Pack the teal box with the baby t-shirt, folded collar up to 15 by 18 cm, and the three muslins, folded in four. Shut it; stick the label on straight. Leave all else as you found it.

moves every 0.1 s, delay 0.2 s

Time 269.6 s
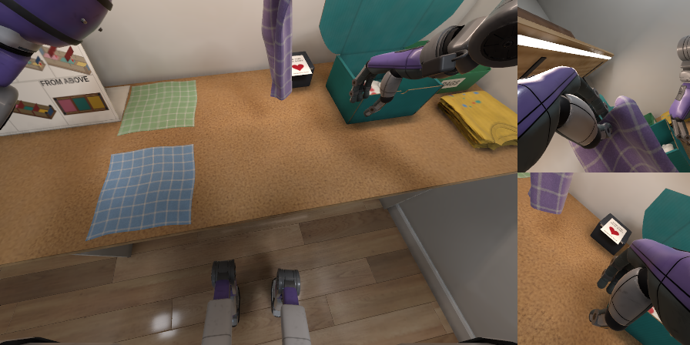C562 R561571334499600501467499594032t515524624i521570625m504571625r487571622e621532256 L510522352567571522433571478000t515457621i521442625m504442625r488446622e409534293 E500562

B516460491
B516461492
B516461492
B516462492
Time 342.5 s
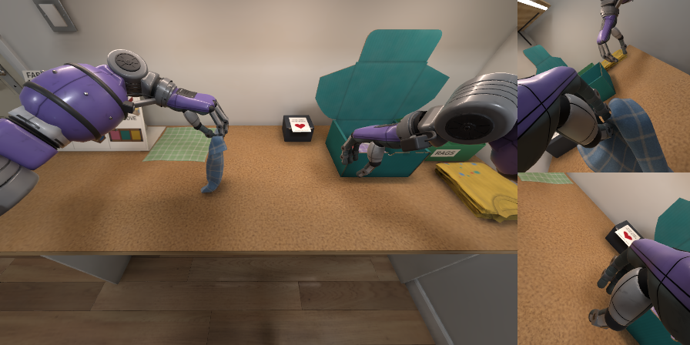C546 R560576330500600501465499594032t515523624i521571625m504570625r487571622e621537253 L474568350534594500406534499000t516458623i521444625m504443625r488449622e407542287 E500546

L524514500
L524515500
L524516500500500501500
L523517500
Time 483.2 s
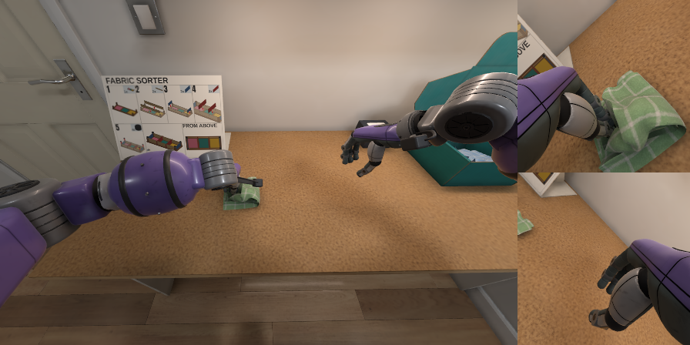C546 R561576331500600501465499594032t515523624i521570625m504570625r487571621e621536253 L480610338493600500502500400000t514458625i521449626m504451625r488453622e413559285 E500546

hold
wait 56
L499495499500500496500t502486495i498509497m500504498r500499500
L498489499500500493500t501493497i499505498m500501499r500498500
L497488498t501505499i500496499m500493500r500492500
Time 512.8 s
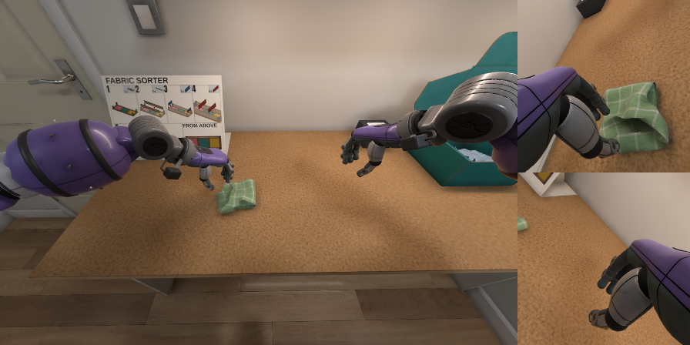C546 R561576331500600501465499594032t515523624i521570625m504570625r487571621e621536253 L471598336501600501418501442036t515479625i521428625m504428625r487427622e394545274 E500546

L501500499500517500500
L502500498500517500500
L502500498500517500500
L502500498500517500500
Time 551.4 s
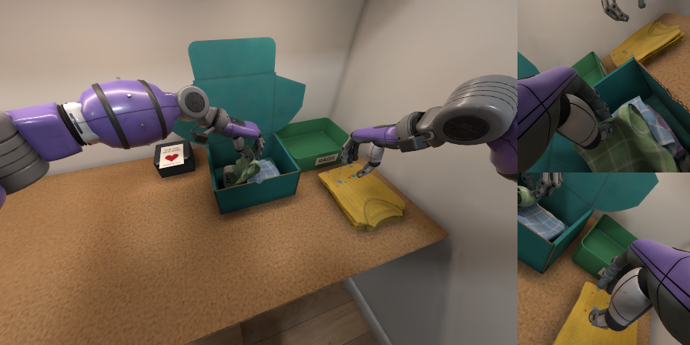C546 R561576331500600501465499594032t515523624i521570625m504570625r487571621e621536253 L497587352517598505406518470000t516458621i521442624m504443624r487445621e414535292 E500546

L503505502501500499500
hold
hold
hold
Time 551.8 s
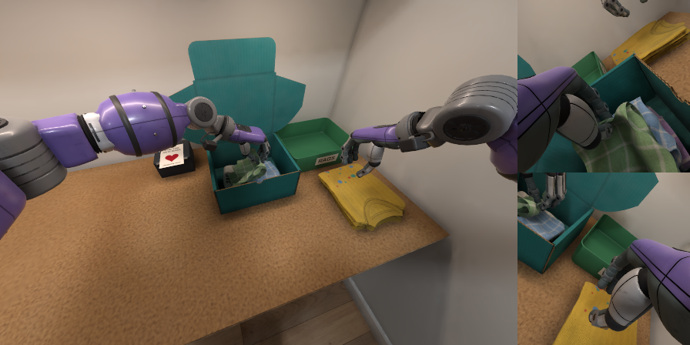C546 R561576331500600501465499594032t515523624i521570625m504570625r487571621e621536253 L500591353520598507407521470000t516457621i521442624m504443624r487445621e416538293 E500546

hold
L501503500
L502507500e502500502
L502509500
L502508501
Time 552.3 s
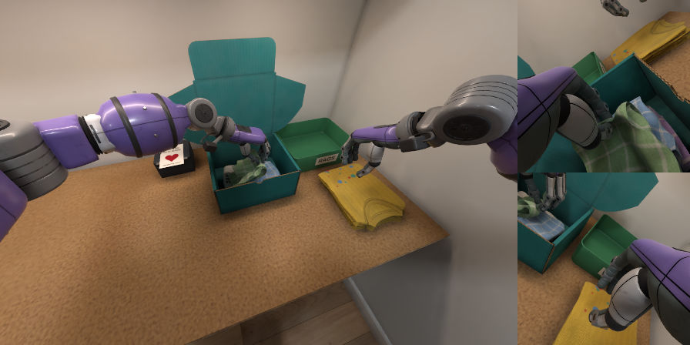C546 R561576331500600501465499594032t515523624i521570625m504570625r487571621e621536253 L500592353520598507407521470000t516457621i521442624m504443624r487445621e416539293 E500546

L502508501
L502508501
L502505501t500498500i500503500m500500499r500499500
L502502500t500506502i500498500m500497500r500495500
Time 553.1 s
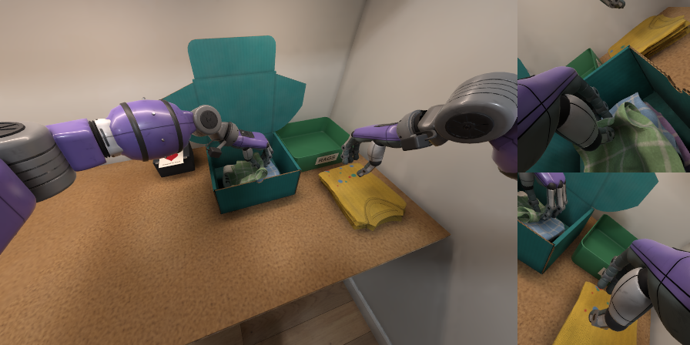C546 R561576331500600501465499594032t515523624i521570625m504570625r487571621e621536253 L502596354520598507407521470012t515466624i521438625m504438625r487438621e418540294 E500546

Lt500506500i500494500m500493500r500493500
L502498501t500502500i500498500m500498500r500498500
L501492500t500506500i500494500m500494500r500494500
L499485499
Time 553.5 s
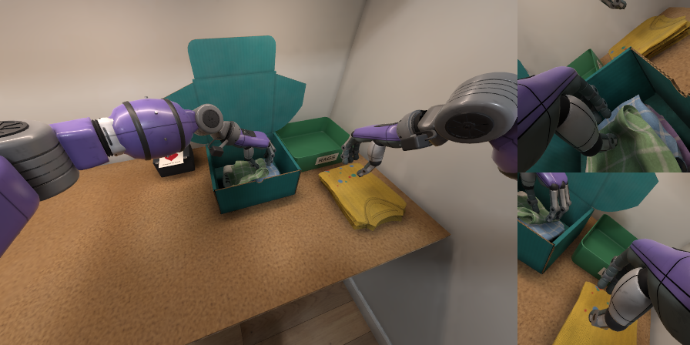C546 R561576331500600501465499594032t515523624i521570625m504570625r487571621e621536253 L503596354520598507407521470026t515473624i521433625m504432625r487432621e419540295 E500546

L496478497
L494473494
L492472491499500500500e488481495
L491472489e486480493
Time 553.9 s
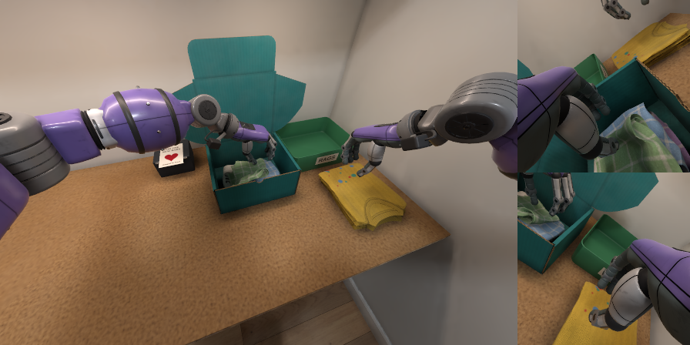C546 R561576331500600501465499594032t515523624i521570625m504570625r487571621e621536253 L503588353520598507407521470035t515478624i521428625m504428625r487427621e418537294 E500546

L490475486500499500500
L489478485500498500500
L487480484500496500500
L486481483499495500500
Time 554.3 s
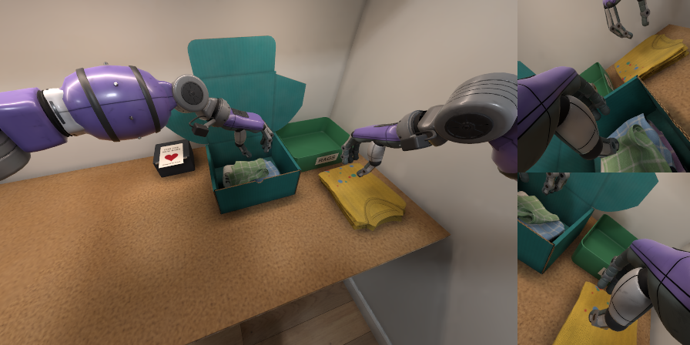C546 R561576331500600501465499594032t515523624i521570625m504570625r487571621e621536253 L498577348520598507407521469035t515478624i521428625m504428625r487427621e412529291 E500546

L484482481499494500500
L483484480500494500500
L482486479500494500500e479485478
L481488479500494500500
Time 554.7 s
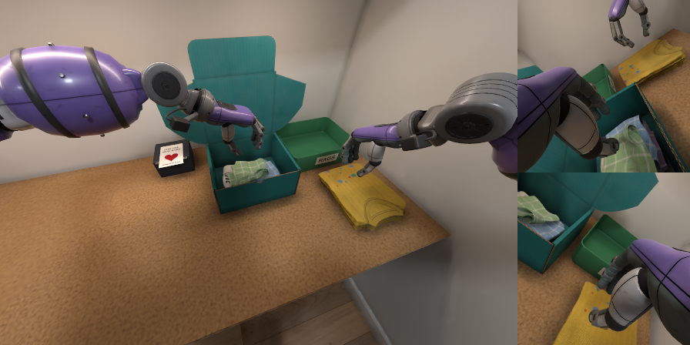C546 R561576331500600501465499594032t515523624i521570625m504570625r487571621e621536253 L492569341519598508410521462035t515478624i521428625m504428625r487427621e403523285 E500546

L484491482499496500500
L488495487499497500500
L494497494
hold
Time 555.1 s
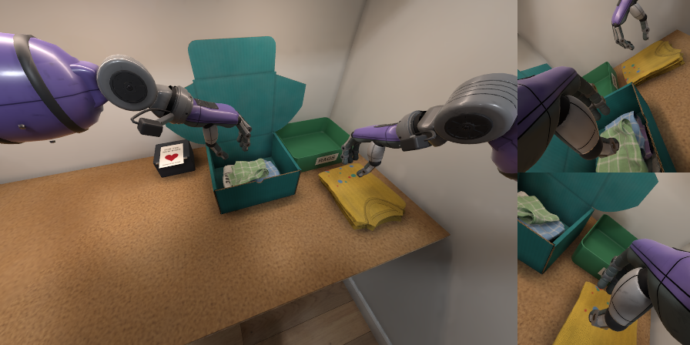C546 R561576331500600501465499594032t515523624i521570625m504570625r487571621e621536253 L485565333519598510413521455035t515478624i521428625m504428625r487427621e395519276 E500546

hold
hold
R500496505500501502500i500501500m500501500r500501500 L493498499499497498500
R499492511499502505500 L486495498498493495500
R498488517499503507500 L478492497497490493500
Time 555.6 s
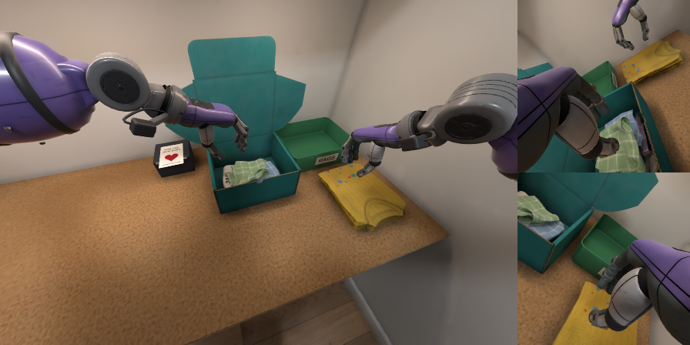C546 R561576331500600501465499594032t515523624i521570625m504570625r487571621e621536253 L484564332519598510414521454035t515478624i521428625m504428625r487427621e393518274 E500546

R498485520499504508500 L474491497497487491500
R498484521499504508500 L473490497496486491500
R498485521499504509500 L473491498496486491500
R499487521499504509500 L474491499496486491500
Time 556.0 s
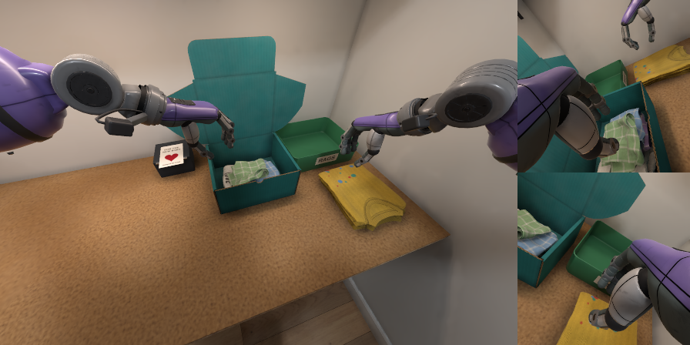C546 R560571337491600500469497595033t515523624i521571625m504571625r487572621e620536257 L476562330527596509423527442035t515478624i521428625m504428625r487427621e387520266 E500546

R499486522500504509500 L474491499496486491500e487502472
R498487521500504509500 L475491499496487491500
R498487520499504509500 L476492500496487491500
R498488520499504509500 L477493501496486491500
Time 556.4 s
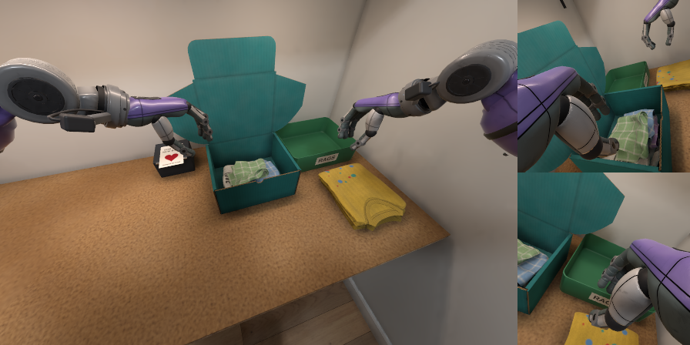C546 R559565346478598499475495597033t515523624i521571625m504571625r487572621e617537262 L465557330537592511441532426035t515478624i521428625m504428625r487427621e381522254 E500546

R498488520499504508500 L478493502496487491500
R498489520499505508500 L479493503496487491500
R497489519499505508500 L479493504496486491500
R497489519499504509500 L480493505496486491500
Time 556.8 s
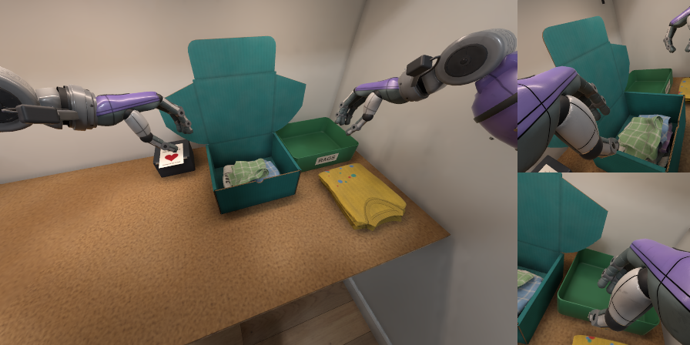C546 R557560354465594499481494598033t515523624i521571625m504571625r487572621e614537268 L456554330547587514461535415035t515478624i521428625m504428625r487427621e377525245 E500546

R497490519500504509500e492497511 L482494505496486491500
R498491520500504509500 L484494506496486491500
R498490519499504509500 L484494507496486491500
R497491519499504509500 L485495507497486492500
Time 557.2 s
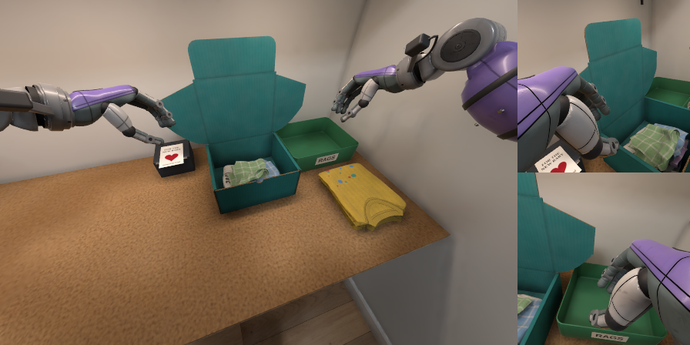C546 R555555363454589500488494599033t515523624i521571625m504571625r487572621e610537273 L448551332555581519484533407035t515478624i521428625m504428625r487427621e376527239 E500546

R498490519499505509500 L485495507497486492500
R498490519499505510500 L485494508496486491500
R498490518499505510500 L485494509496487491500
R498491518499505509500 L486495509496486491500
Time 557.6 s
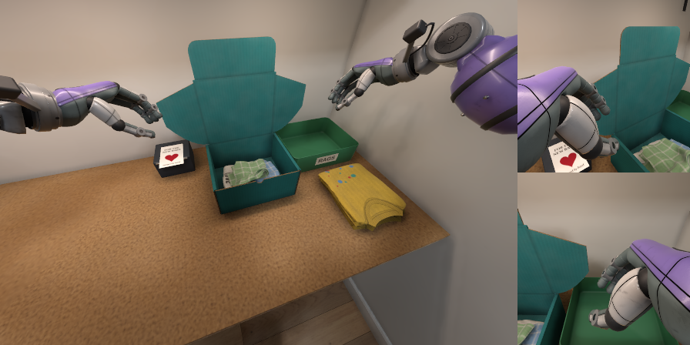C546 R554551371442582502495495600033t515523624i521571625m504571625r487572621e605537278 L442548335560575527507529404035t515478624i521428625m504428625r487427621e375528235 E500546

R498491518499505509500 L486495510496486491500
R498492517499504510500 L486495510496486490500
R497494517499504510500 L486496511496486491500
R496495517499505509500 L487496512497486491500
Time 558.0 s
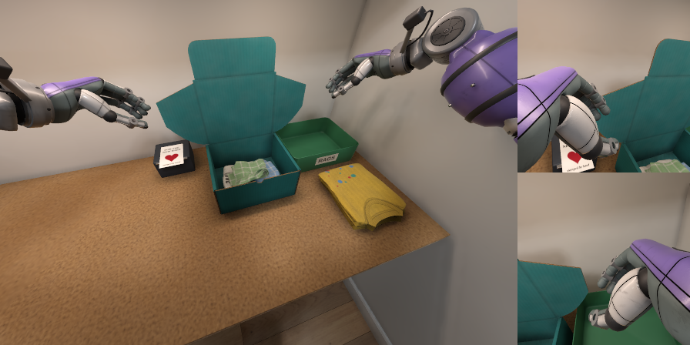C546 R553547379432573505503496600033t515523624i521571625m504571625r487572621e601537283 L436546340564569535529521407035t515478624i521428625m504428625r487427621e375528235 E500546

R495496517499505509500 L488496512497486491500
R493498516499504508500 L489498513496487491500
R491500516500504507500 L490499515496487491500
R486502515500503505500 L494501519497489493500
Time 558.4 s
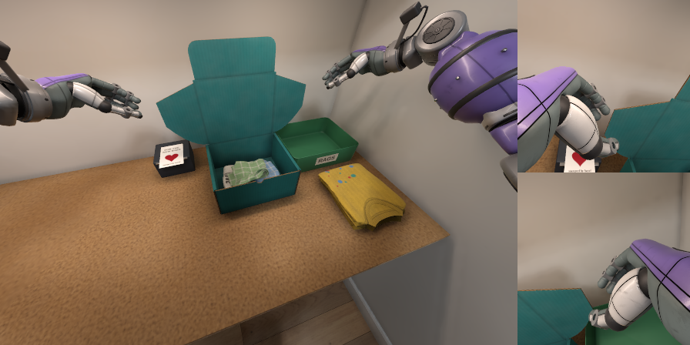C546 R551544386423563508509499600033t515523624i521571625m504571625r487572621e595538287 L430544345565562545550511414035t515478624i521428625m504428625r487427621e375527236 E500546

R483505512 L499503521498493496500
R483504509500500500500 L504505522499496498500
R488504506e493500503 L507505518e506493519
R493502503e497498502 L506503511
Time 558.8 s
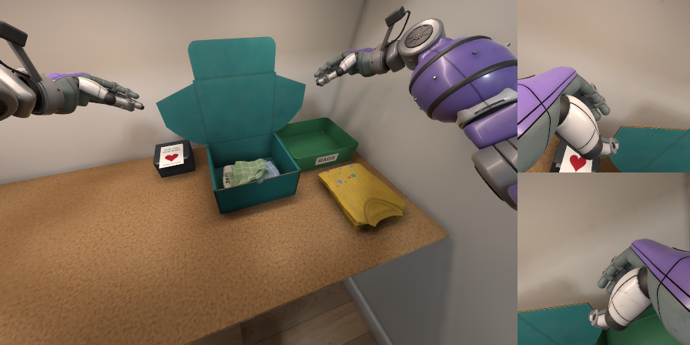C546 R545544392418557510513500599033t515523624i521571625m504571625r487572621e589538291 L427544353563558552563501422035t515478624i521428625m504428625r487427621e376526243 E500546

hold
hold
hold
hold
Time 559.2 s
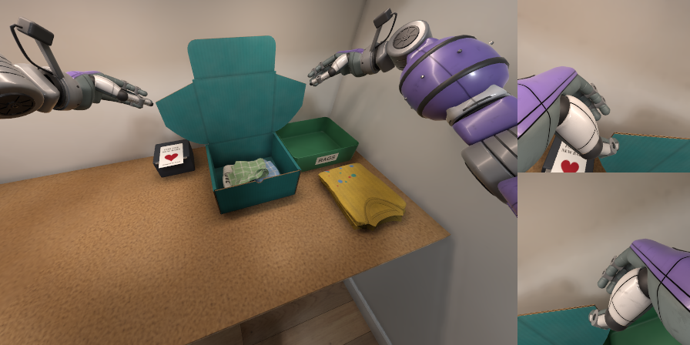C546 R542545393419557510513500599033t515523624i521571625m504571625r487572621e587537292 L429545358563557552564500423035t515478624i521428625m504428625r487427621e378524248 E500546

hold
R496503501t500501500i500501500r500498500 L504503503t500499500i500501500r500503500
R492506501t501506499i500498500m500498500r500496500 L508506506t500494499i500503499m500502499r500505500
R489509500t500502500i500499500r500498500 L511508507t500498500i500502500m500502500r500501500
R488509498t500504500i500496500m500495500r500495500 L512509505t500497500i500504500m500504500r500505500
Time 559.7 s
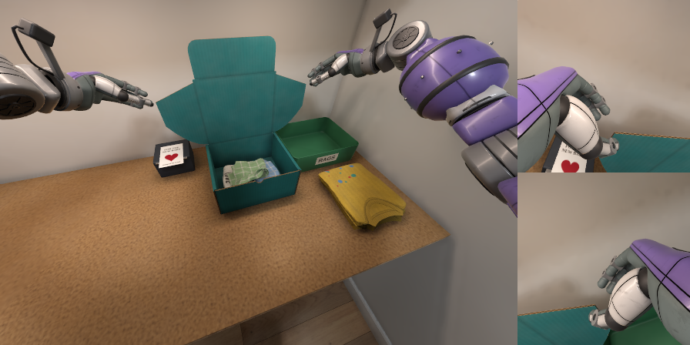C546 R541545394419557511513500599033t515523624i521571625m504571625r487571621e587538292 L430545358563557552564500423035t515478624i521428625m504428625r487428621e378524249 E500546

R488509496i500496500m500495500 L512509504t500498501m500504501
R489508496t500503500m500495500r500495500 L511508503i500505500m500505500
R491506497t500503500i500496500m500495500r500497500 L509506503t500497500i500504500m500505500r500504500
R493505498t500503500i500496500m500497500r500498500 L506504502t500495500i500504500m500505500
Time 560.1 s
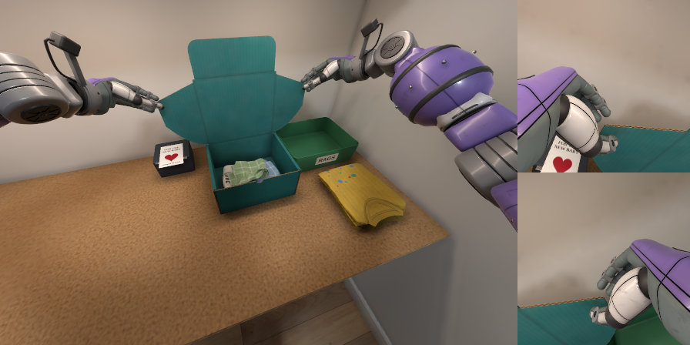C546 R536549393419558510513500599024t515528624i521568625m504566625r487566621e587540292 L435549360563557552564500423027t515474624i521432625m504432625r487433621e380524253 E500546

Ri500496500 L503503501t500496499i500501500m500501500
Rt500502500i500499500m500499500 Lt500492498i500503499m500501499
Rt500507498i500497499m500498499 Lt500501500i499500500m500501500
Rm500497499r500497500 Lt500498500i500502500m500502500r500503500
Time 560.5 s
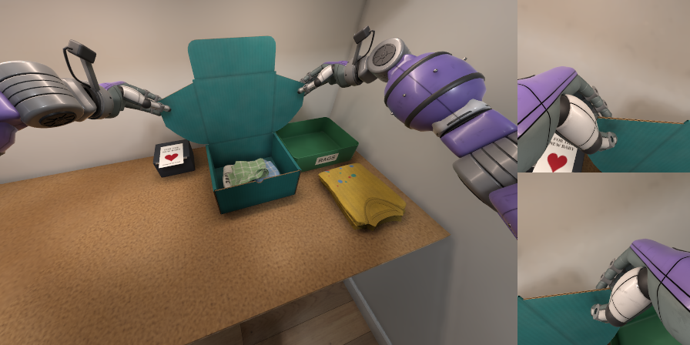C546 R534551392419557511513500599016t515531624i521563625m504562625r487563621e587542292 L437551361563557552564500423018t515470624i521437625m504437625r487437621e381524255 E500546

Rt501508498i500496499m500496499 Lt500502501i500500501r500502500
Rt501506498r500499500 Lm499500500r500502500
Rt500503500r500498500 Lt500496499i500503499m500502499
Rt500501500 Lt501491497i500506498m500503499
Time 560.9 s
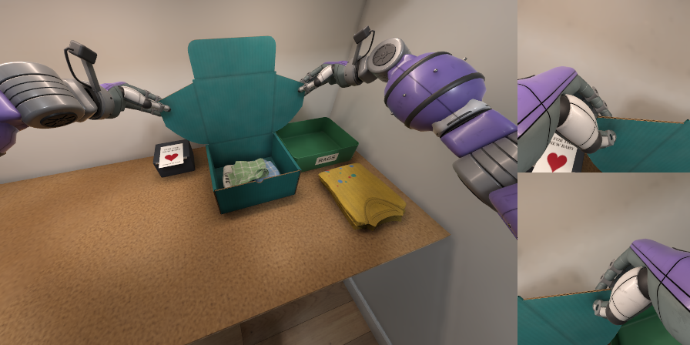C546 R534551392419557510513500599007t516538622i521560624m504559624r487561622e587542292 L437551361563557552564500423014t515467624i521438625m504438625r487439621e381524255 E500546

Lt501490497i500506498m500504499
Rt500503499m500498499
Ri500499500m500498500r501498499 Lt500498500i500501500m500501500r501501500
Rt500504499 Lt500498500
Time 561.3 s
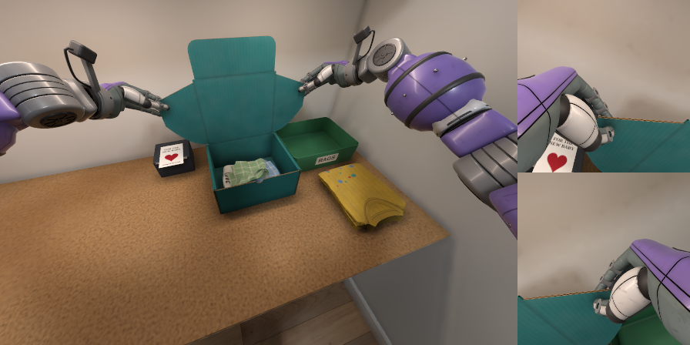C546 R534551392419557510513500599005t515538623i521558624m504558624r487561622e587542292 L437551361563557552564500423004t516461622i521443624m504441624r487439622e381524255 E500546

Rt501504499 Lt500497500
Rt501505499i500498500m500497499 Lt500496499i500501500m500502500r500502499
hold
Rt500505499m500496499 Li500502499m500503499
Ri500498500 Lt500495499m500503499
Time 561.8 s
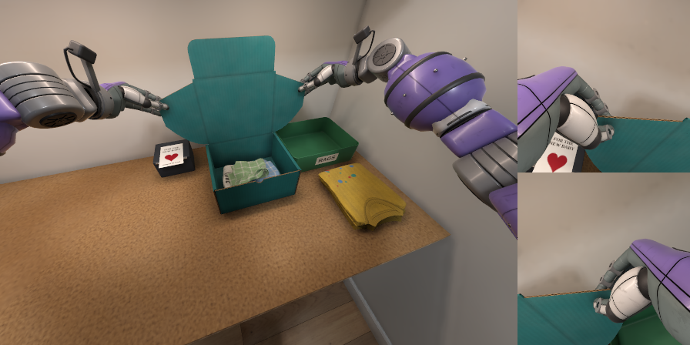C546 R534551392419557510513500599002t516540623i521556624m504558625r488561622e587542292 L437551361563557552564500423002t516460622i521444624m504441625r488439622e381524255 E500546

Rt500506498m501495498
Rt501506498
Rt501507498i500498499 Lt501495498i500502500m501503499
Lm501504499
Lt501495498
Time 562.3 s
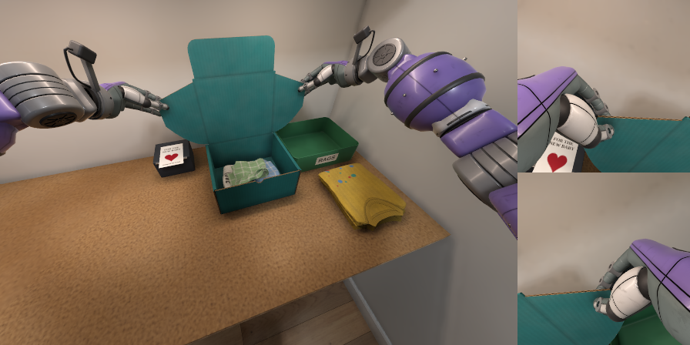C546 R534551392419557510513500599001t516540623i521555624m505557625r488561622e587542292 L437551361563557552564501423001t516459623i521444624m504442625r487440621e381524255 E500546

L501500500t500494498i499503499r500501500
R500500498500501500500 L501500498
R501500495500502500500 L502500496500499500500
R501500493500504500500 L503500493500498500500t501496499i500502500
R502500491500505500500 L504500492500497500500t501497499i500501500m500503499
R501500489500506500500 L505500491500497500500
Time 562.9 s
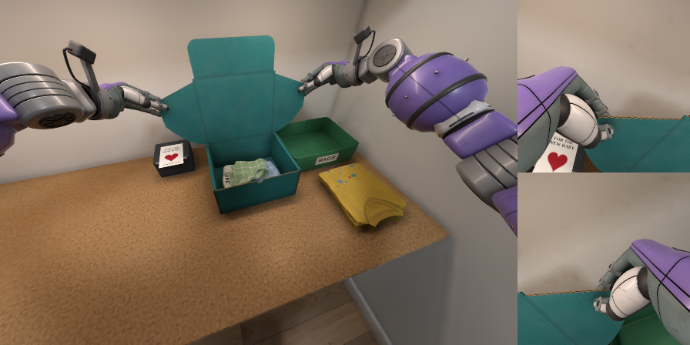C546 R534551391419557512514500599001t516540623i521555624m505557625r488561622e589542291 L438551360563557553564500423000t516459623i520445624m505443625r487440622e380524254 E500546

R501500487499507500500 L507500490500497500500
R499500485499508500500e517496488 L508500488499496499500t501495498i500502499
R498500484500509500500e517495487 L510500488499495499500t501494498i500503499m500504498
R496500484500509500500i500499500m500494498 L511500489500495500500
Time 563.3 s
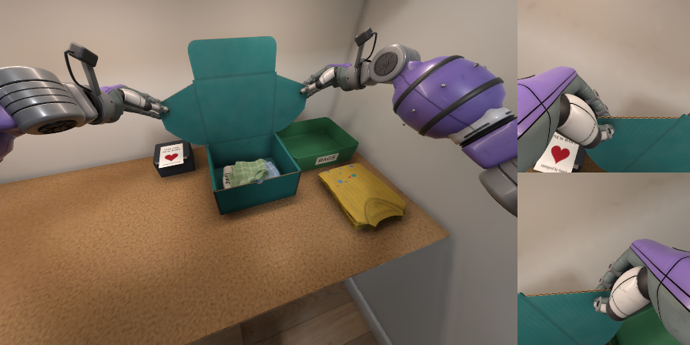C546 R535551387420558519523500597001t516540623i521555624m505557625r488561622e595542286 L439551357560557556567501426001t516459623i520445624m504442625r487440622e380525253 E500546

R495500484500509501500 L513500490500495500500
R494501485499509501500 L514501490500495500500i500504499
R493501485499509500500t502505498i499497499 L515501491500494500500
R492501485499510500500 L515501492500494500500r500501500
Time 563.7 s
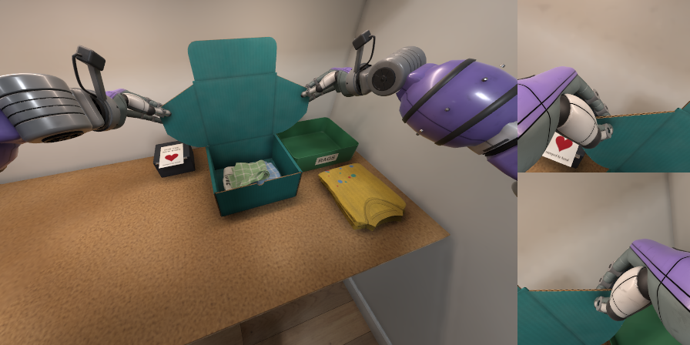C546 R534551381424558529536499593000t515542623i521556624m504557625r488561622e601541281 L443551352556557560573500432000t515458622i521444625m504443625r487440622e380525254 E500546

R491502486500510500500 L516501493500494500500
R490502487500510500500 L516501495500495500500
R490502488499510500500 L516501496500495500500e512493518
R489502488499510500500 L516501496499494500500
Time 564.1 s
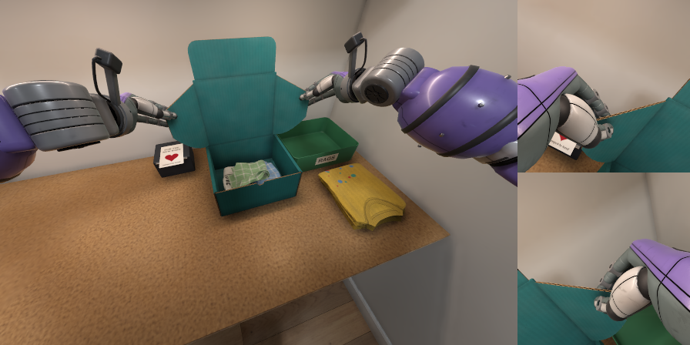C546 R532551375429557540549500587000t516542622i520556624m504556625r488559621e603543279 L448551349550557565579500439000t516458622i521443625m504444624r487441621e383524259 E500546

R488502489500510500500 L516501497499494500500t501496499i500505498m500501500r500501500
R487502489500510500500e489501509 L518501497500494500500t500498499i500502499m499500500
R486502490499511500500 L520501497500493500500t499500500i500499500m500499500r500499500
R487502492499511500500 L519501499500493500500t499501500i500499500m500498500r500498500
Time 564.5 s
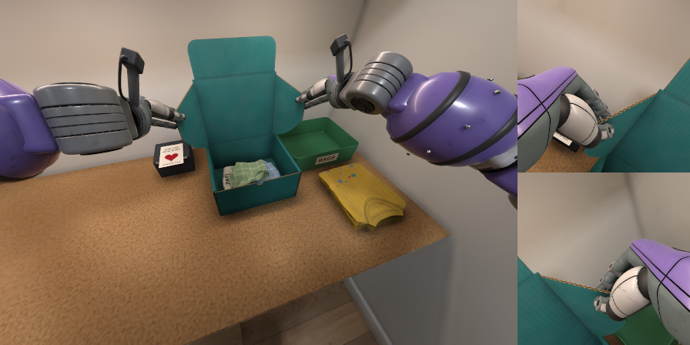C546 R529551370435557550561500579000t516541622i520556624m504555625r488559621e601545281 L453551347544557569584500446000t517459623i521443625m504445624r487442621e387522267 E500546

R486502493499510500500 L517501501500494500500t499499500i500501500m501499500r500499500
R485502493499510499500 L516501502499494500500t500500499i500501500m500499500r500499500
R486502494500510499500 L516501502499494500500t500502499i500499499m500497500r500497500
R487502496500509500500 L514501503500494500500t499502499i500499499
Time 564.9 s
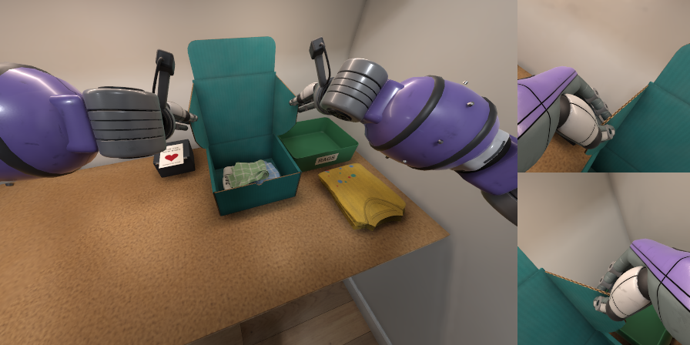C546 R524551367443557560573500569000t516541623i520556624m504555624r488559621e595546285 L460551346537557573589500454004t517461623i521440625m504443624r487441621e395520277 E500546

R488502497499508500500 L512501504500495500500
R490502498499506500500 L509501504500496500500m500499500
R492502498500505499500 L507501503500497500500
R494502499499503499500t499507498i500495499m500498500 L505501502
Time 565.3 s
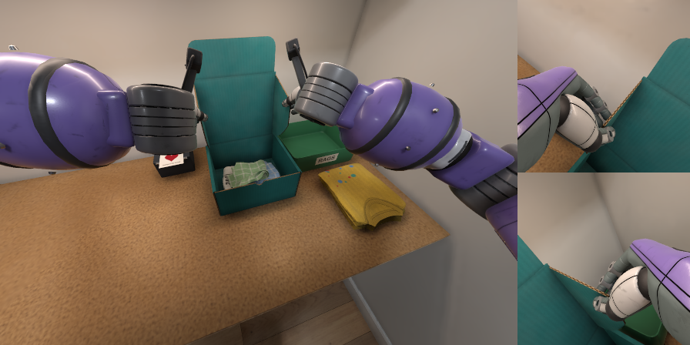C546 R519551364452557567581500559000t517541623i520556624m504554624r488559621e588547290 L466551347531557576593500462009t516463622i521438625m504441624r487438621e403520284 E500546

R496501500499502500500e495497504 L503501502i500502500e505496503
hold
R499502501 L501500501499500500500t499498500i500503500
hold
